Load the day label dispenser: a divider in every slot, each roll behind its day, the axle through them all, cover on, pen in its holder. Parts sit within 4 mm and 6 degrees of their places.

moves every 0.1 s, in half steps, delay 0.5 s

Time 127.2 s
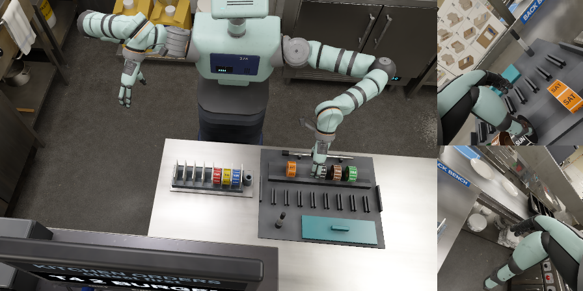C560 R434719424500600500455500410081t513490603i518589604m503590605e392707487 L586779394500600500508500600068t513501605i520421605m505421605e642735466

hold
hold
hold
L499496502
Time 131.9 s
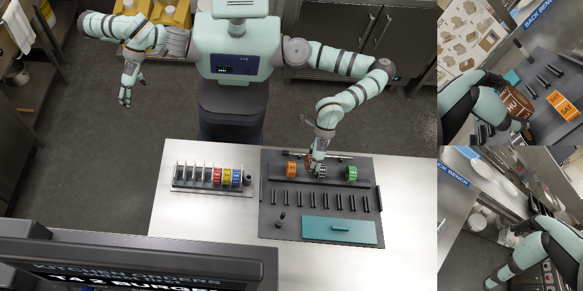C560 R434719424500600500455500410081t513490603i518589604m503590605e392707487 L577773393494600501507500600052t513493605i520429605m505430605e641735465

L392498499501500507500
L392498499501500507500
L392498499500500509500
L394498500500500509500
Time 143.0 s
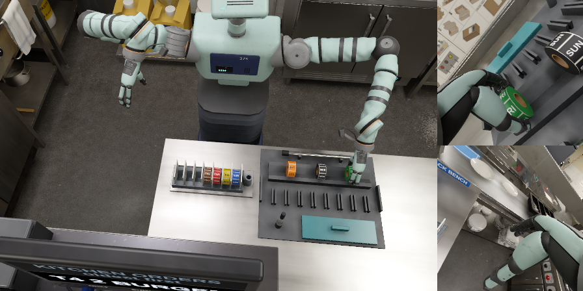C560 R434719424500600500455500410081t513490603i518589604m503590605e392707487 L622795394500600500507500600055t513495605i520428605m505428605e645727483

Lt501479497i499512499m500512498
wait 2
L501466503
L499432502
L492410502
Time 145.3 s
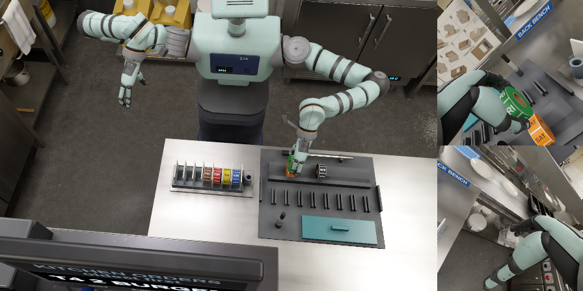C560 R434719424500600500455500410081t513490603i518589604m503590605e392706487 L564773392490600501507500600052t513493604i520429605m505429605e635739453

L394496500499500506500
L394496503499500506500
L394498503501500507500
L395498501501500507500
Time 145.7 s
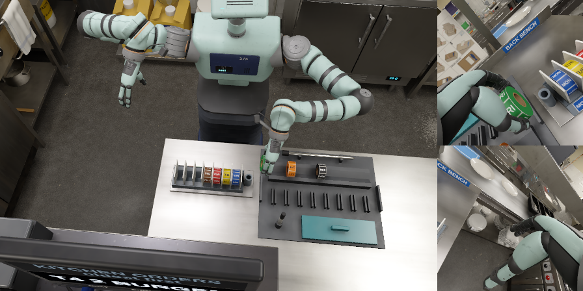C560 R434719424500600500455500410081t513490603i518589604m503590605e392706488 L537774392485599501507500600052t513493604i520429605m505429605e619741436

L396498499499500506500
L398498500499500506500e405512488
L411498501498500508500
L432498500499500506500
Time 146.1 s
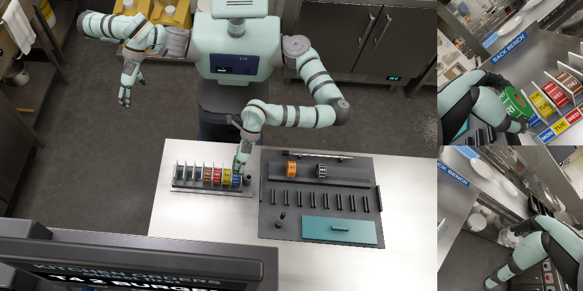C560 R434719424500600500455500410081t513490603i518589604m503590605e392706488 L513774391482598502507499600052t512494604i520430605m505429605e599741425

L465496502500500504500
hold
L504496500
Lt502478498
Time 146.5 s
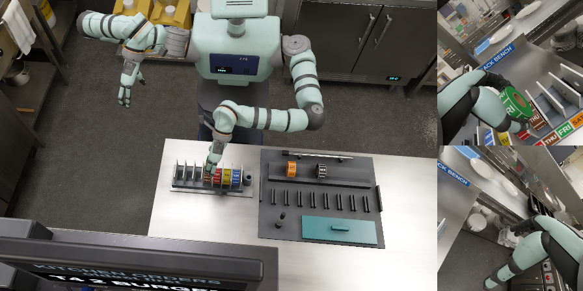C560 R434719424500600500455500410081t513490603i518589604m503590605e392707488 L489774391479598502507499600052t512494604i520430605m505429605e577742420

L502498501
L499502502500498500500
L499506502500496500500
L502508501
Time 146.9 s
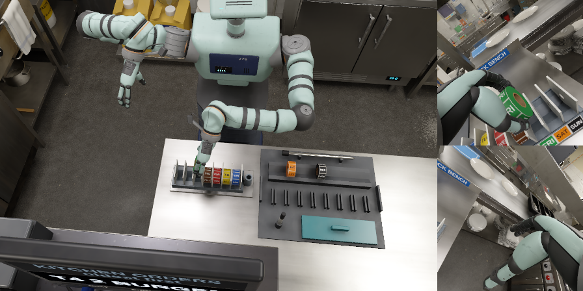C560 R434719424500600500455500410081t513490603i518589604m503590605e392706487 L482774391476597502507500600052t512494604i521430605m505429605e569742420

L505508503
L508506502
L508502502
L506500501
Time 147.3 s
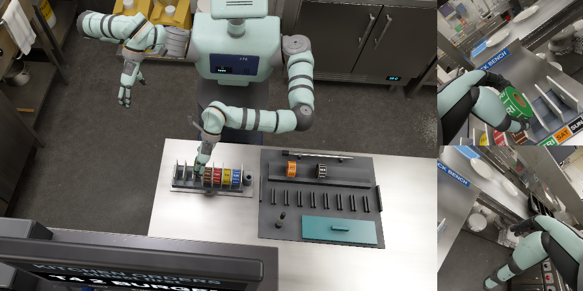C560 R434719424500600500455500410081t513490603i518589604m503590605e392707488 L482775391476597502506500600052t512494604i520430605m505429605e568743420

L505500503501500498500
L501504503498500490500
L494506503497500480500
L489510503497500471500t503478497
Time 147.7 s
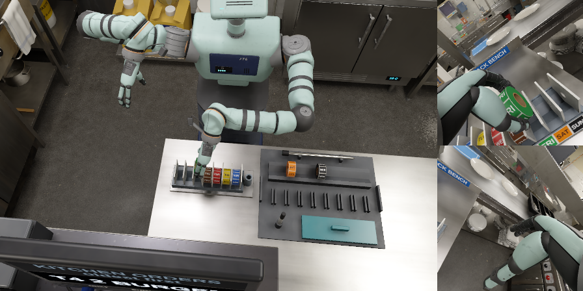C560 R434719424500600500455500410081t513490603i518589604m503590605e392707487 L482777390476597502505500600052t512494604i520430605m505429605e569744420

L489516503498500470500
L492520502498500478500
L496524503
L503536504
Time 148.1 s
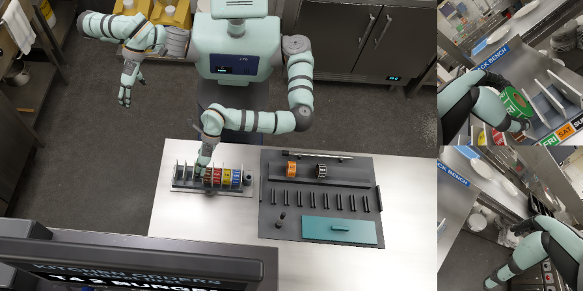C560 R434719424500600500455500410081t513490603i518589604m503590605e392707488 L483778390479598501505500600052t512494604i520430605m505429605e568744420

L504546502500500500500
L504542502
L501530503
L501514503
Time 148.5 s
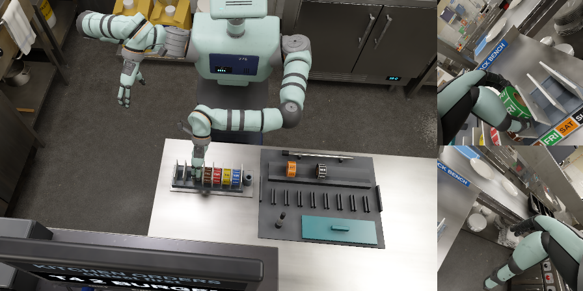C560 R434719424500600500455500410081t513490603i518589604m503590605e392707487 L481783390499600500505500600051t514493604i521429605m505429605e558741422

hold
hold
hold
L501498503
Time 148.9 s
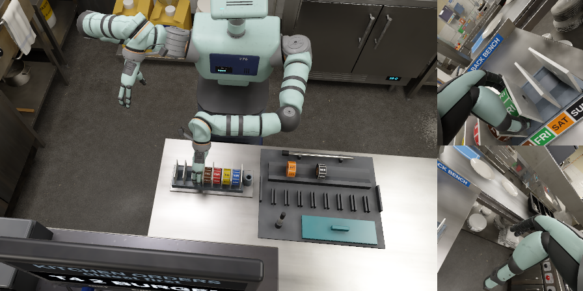C560 R434719424500600500455500410081t513490603i518589604m503590605e392706487 L481793390500600500505500600051t514493604i521429605m505429605e557746422

hold
L503498504
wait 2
Lt500484499i499508500m500508499
Lt500495500i500503500m500503500
L504498502t500501500i500499500m500499500
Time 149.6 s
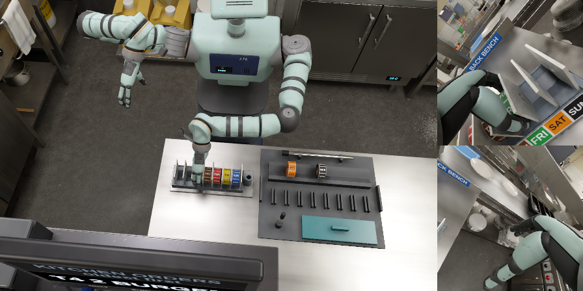C560 R434719424500600500455500410081t513490603i518589604m503590605e392707487 L481794391500600500505500600051t513493604i520429605m505429605e557748422

Lt500501500i500499500m500499500
Lt500501500i500498500m500498500
Lt500502500i500498500m500498500
Lt500505500i500494500m500495500
Lt500506500i500493500m500494500
Lt500504500i500495500
hold
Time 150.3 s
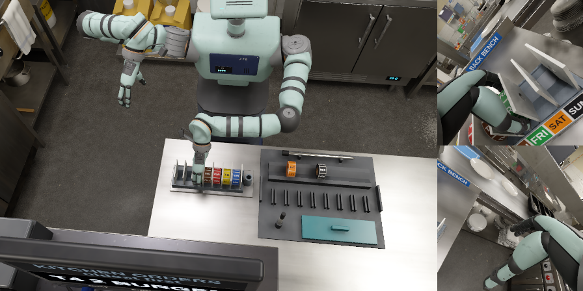C560 R434719424500600500455500410081t513490603i518589604m503590605e392707487 L481794391500600500505500600055t513495604i520428605m506428605e558748422

L501490503
L501466503
L504436502
L504412502
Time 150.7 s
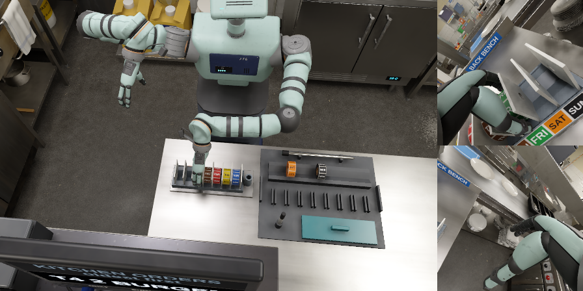C560 R434719424500600500455500410081t513490603i518589604m503590605e392707487 L481795391500600500505500600064t513500604i520422605m506423605e558748422

L504402502
L503412504
L501430503
L502458501
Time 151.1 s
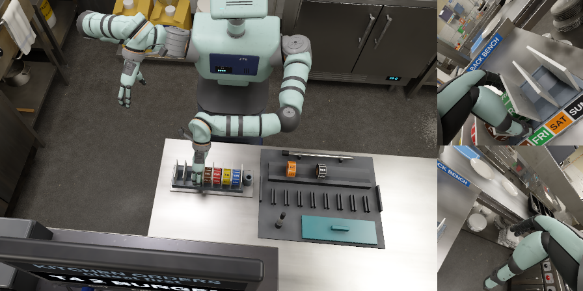C560 R434719424500600500455500410081t513490603i518589604m503590605e392707487 L481793391500600500505500600068t513501604i520420605m506421605e557746422

hold
hold
hold
hold
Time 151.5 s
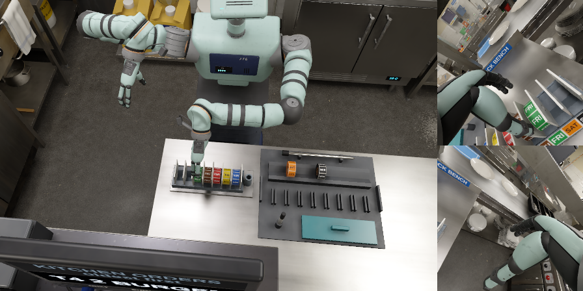C560 R434719424500600500455500410081t513490603i518589604m503590605e392706487 L481775391500600500506500600068t513501604i520420605m506421605e557735422

hold
hold
L504496502
hold
hold
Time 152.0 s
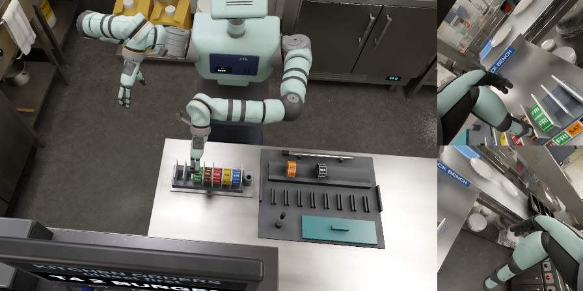C560 R434719424500600500455500410081t513490603i518589604m503590605e392707487 L481768391500600500505500600068t513501604i520420605m506421605e557732423

hold
B500497500
B499488500
B498476500
B498464500
B497453500
B496445501
B496440501
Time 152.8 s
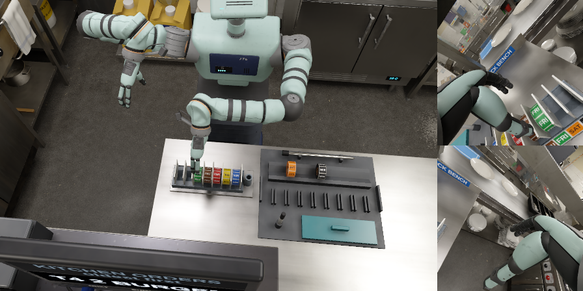C560 R434719424500600500455500410081t513490603i518589604m503590605e391707487 L481768391500600500505500600068t513501604i520420605m506421605e557732423

B496439500
B496439500
B497442501
B497448501
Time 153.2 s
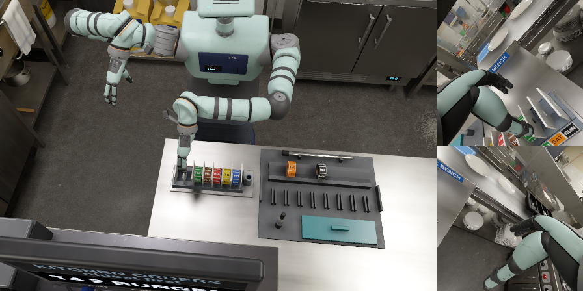C560 R423718426499600500455500410081t513490603i518589604m503590605e376707490 L470768392499600500505500600068t513501604i520420605m506421605e541732425

B497457500
B498468500
B499479500
hold
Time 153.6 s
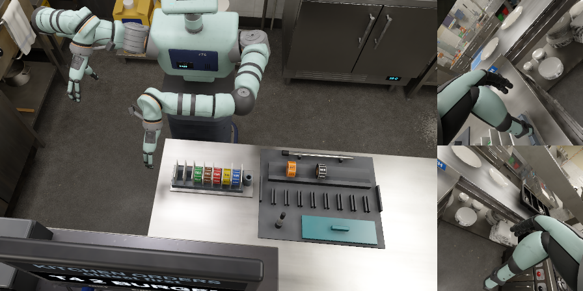C560 R392719429500600500456500410081t513490603i518589604m503590605e350707493 L439768396500600500505500600068t513501604i520420605m506421605e515732428

hold
hold
hold
hold
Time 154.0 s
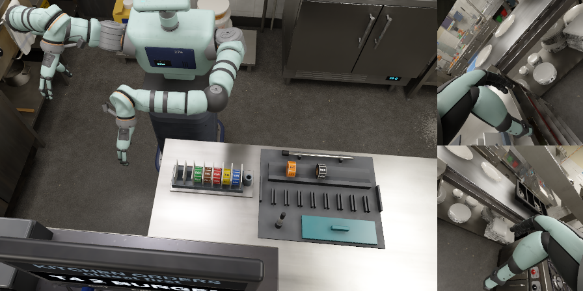C560 R372719432501600500456500410081t513490603i518589604m503590605e331706494 L419768398501600500505500600068t513501604i520420605m506421605e497732430

hold
hold
hold
hold
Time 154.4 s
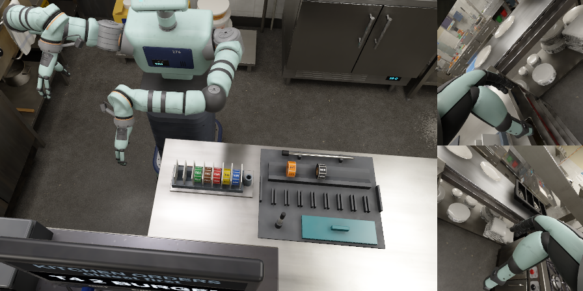C560 R372719432500600500456500410081t513490603i518589604m503590605e329706495 L419768398500600500505500600068t513501604i520420605m506421605e495732431

hold
L535500503
L569502503
L595504500
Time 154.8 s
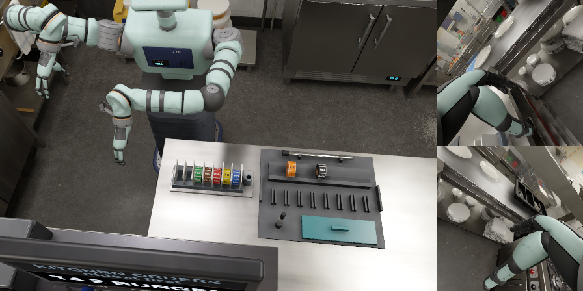C560 R370719432500600500456500410081t513490603i518589604m503590605e328707495 L418768399500600500505500600068t513501604i520420605m506421605e494732431

L611504500
L615504500
L613506501e603518511
L611506500501502498500
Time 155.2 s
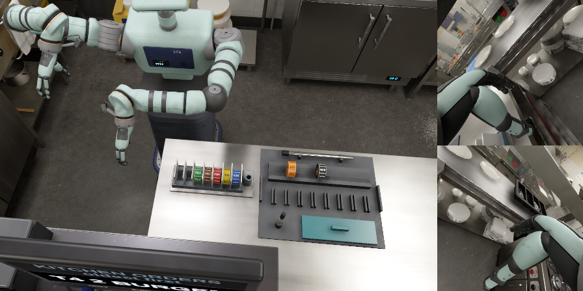C560 R371719432500600500456500410081t513490603i518589604m503590605e329707495 L421768399500600500505500600068t513502604i520420605m506421605e497732430

L612506498
L614506499
L613506501
L613506501
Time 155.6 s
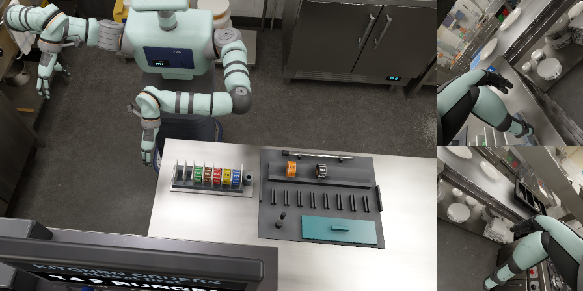C560 R371719432500600500456500410081t513490603i518589604m503590605e328707495 L443770398499600500505500600068t513501604i520420605m506421605e520733430

L611506500
L611506500
L611506500
L609504499
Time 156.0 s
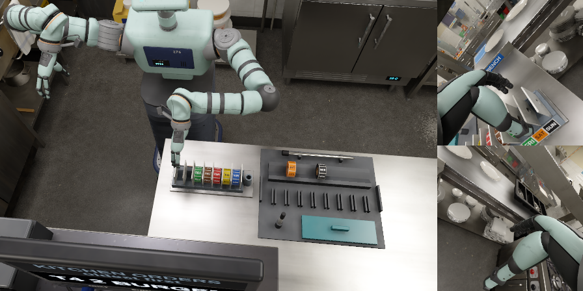C560 R371719432500600500456500410081t513490603i518589604m503590605e328707495 L467772398500600500506500600068t513501604i520420605m506421605e543737437

L609504499
L608506501500502500500
L608506501
L609506499
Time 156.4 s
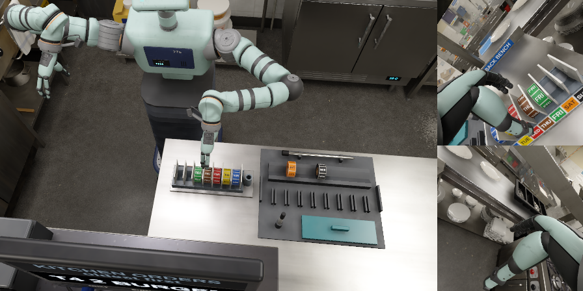C560 R371719432500600500456500410081t513490603i518589604m503590605e328707495 L492774398500600500506500600068t513501604i520420605m506421605e563738451

L609506499
L608506501
L608506501
L608510501
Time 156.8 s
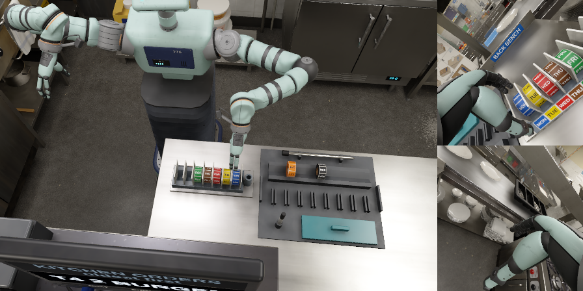C560 R371719432500600500456500410081t513490603i518589604m503590605e328707495 L513775398500600500507500600068t513501604i520420605m506421605e576736469

L604514501
L586522500
L565528501
L533518502
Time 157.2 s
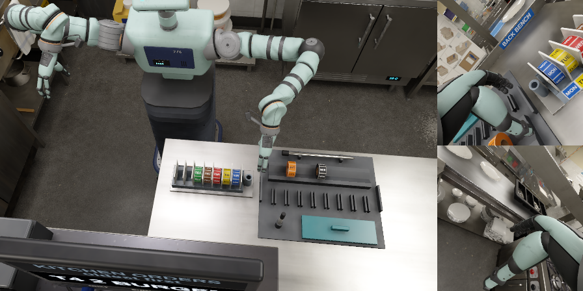C560 R371719432500600500456500410081t513490603i518589604m503590605e328707495 L541777398499600500507500600068t513501604i520420605m506421605e581729485

L508502502
L498496504
hold
L499500502
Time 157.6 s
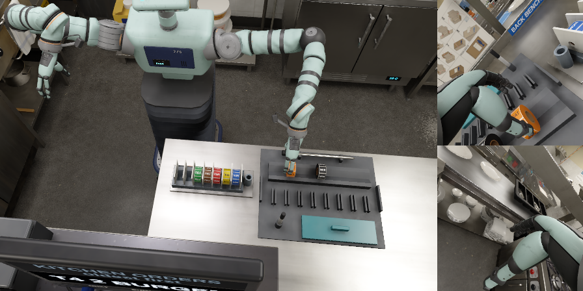C560 R371719432500600500456500410081t513490603i518589604m503590605e328707495 L561780398499600500507500600068t513501604i520420605m506421605e582725492

L499520502
L498540504t499497500i500503500m500503500
L498548504t500496500i499502500m500502500
L499542502t500489501i499505501m500505500
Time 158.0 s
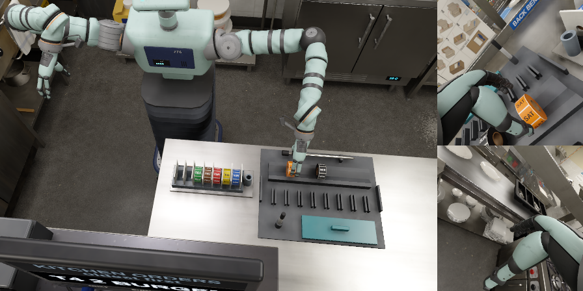C560 R371719432500600500456500410081t513490603i518589604m503590605e328707495 L568784398500600500507500600068t513501604i520420605m506421605e582725492

L498524504t500497500i500502500m500502500
Lt500501500i500501500m499500500
Lt500504499m500499500
L499496502t500499500i500502500m500503500
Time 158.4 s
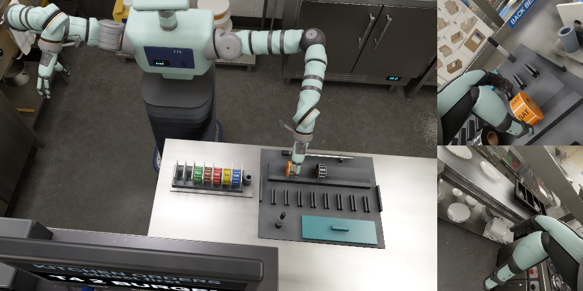C560 R371719432500600500456500410081t513490603i518589604m503590605e328707495 L567789398500600500507500600067t513501604i520421605m506421605e582727491

Lt500496500i500504500m500505500
Lt500495500i500504500m500505500
Lt500495500i500504500m500499500
Lt500497500i500501500m500502500
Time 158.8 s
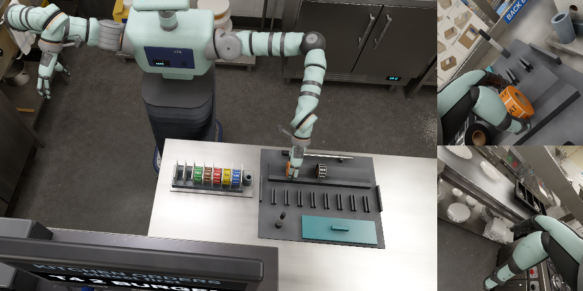C560 R372719432500600500456500410081t513490603i518589604m503590605e328707495 L567795398500600500507500600058t513495605i520424606m506425605e582729490

Lt500489500i500504500m500506499
Lt501481499i499509500m500511499
Lt501479498i499510500
Lt501479497i499511499m500512498
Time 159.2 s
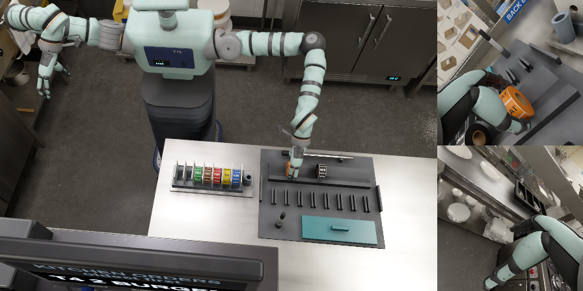C560 R371719432500600500456500410081t513490603i518589604m503590605e328707495 L567795398500600500507500600055t513495605i520427605m505427605e582729490

hold
hold
hold
hold
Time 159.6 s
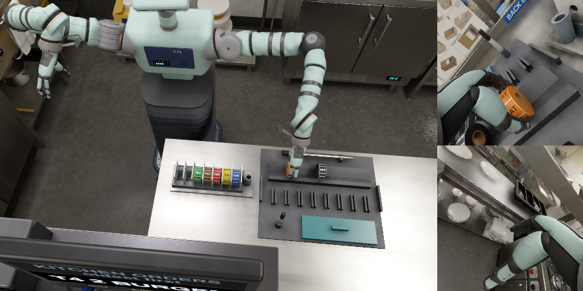C560 R371719432500600500456500410081t513490603i518589604m503590605e328707495 L567795398500600500507500600053t513493605i520428605m505428605e582729490

hold
L497496501
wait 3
L498464504
L496430503
L492408502
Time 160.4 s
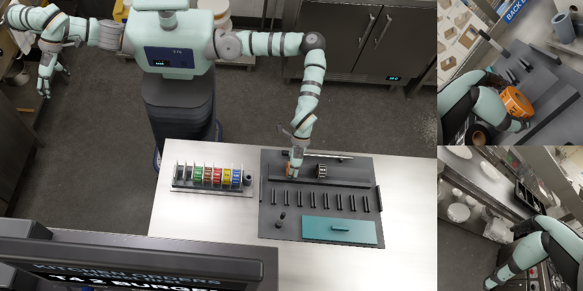C560 R371719432500600500456500410081t513490603i518589604m503590605e328707495 L567795398500600500507500600052t513493605i520428605m506428605e582729490

L481404501
L453428500501500503500
L422460497501500507500
L401482495500500509500
L392494495500500509500
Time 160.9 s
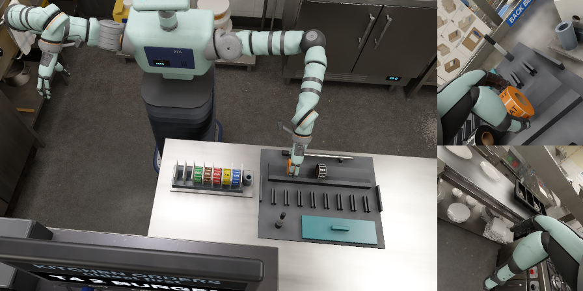C560 R372719432500600500456500410081t513490603i518589604m503590605e328707495 L567788398500600500507500600052t513493605i520428605m506428605e582727491

L392498495501500507500
L391498496501500507500
L391498496500502509500
L389500496500502509500
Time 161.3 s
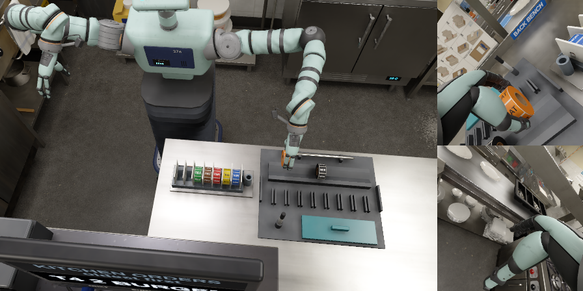C560 R371719432500600500456500410081t513490603i518589604m503590605e328707495 L557773397497600500507500600052t513493605i520428605m506428605e581725491

L389500496500500509500
L391498496502500510500
L392498495502500510500
L392500495500500509500
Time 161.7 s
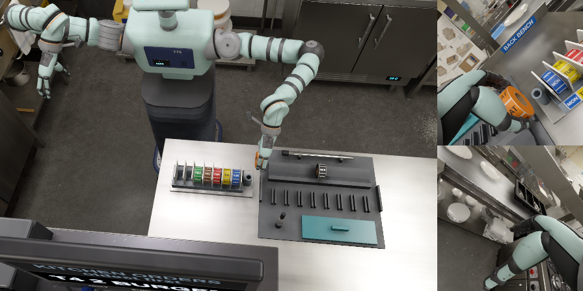C560 R371719432500600500456500410081t513490603i518589604m503590605e328707495 L536773396493600501507500600052t513493605i520428605m506428605e580733480

L391498496500500509500
L394498498500500509500
L409498497500500509500
L428498498499500506500
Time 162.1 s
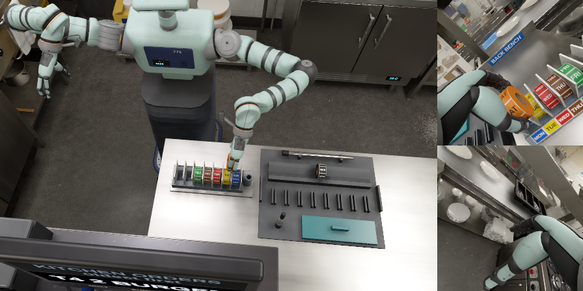C560 R371719432500600500456500410081t513490603i518589604m503590605e328707495 L508774394485599501507500600052t513493605i520428605m506428605e574740464

L462498500
L489496503499500502500
hold
hold
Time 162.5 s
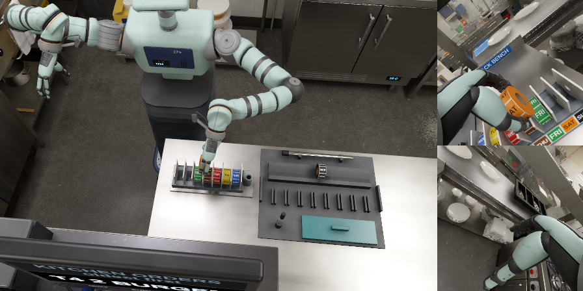C560 R371719432500600500456500410081t513490603i518589604m503590605e328707495 L487774392480598502507500600052t513493605i520428605m506428605e561744448

hold
hold
L502498501
hold
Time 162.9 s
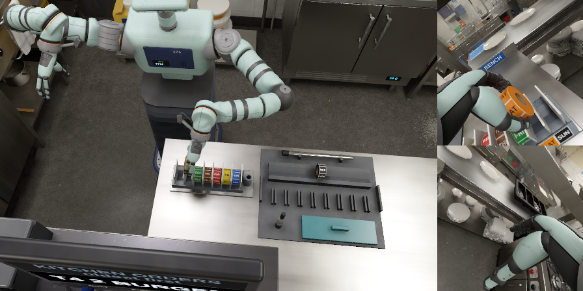C560 R371719432500600500456500410081t513490603i518589604m503590605e328707495 L474774391477597502507500600052t513493605i520428605m506428605e554745443

hold
hold
L503500504
L503506504
L502508501
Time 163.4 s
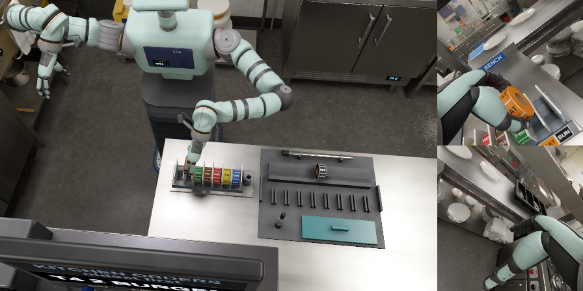C560 R371719432500600500456500410081t513490603i518589604m503590605e328707495 L474774391477597502507500600052t513493605i520428605m506428605e554746443

L502506501
L504504502
L505502503
L505502503
L505502503
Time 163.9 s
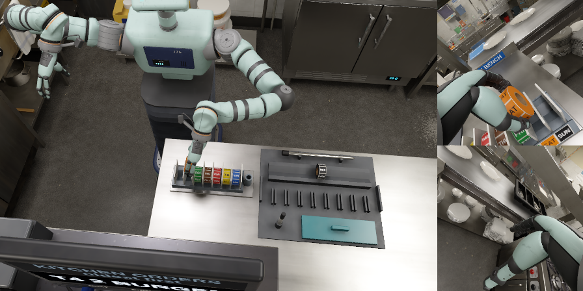C560 R371719432500600500456500410081t513490603i518589604m503590605e328707495 L474776391477597501507500600052t513493605i520428605m506428605e555746443

L501502503498500490500
L495506502498500478500
L487512502497500471500
L485514503498500470500
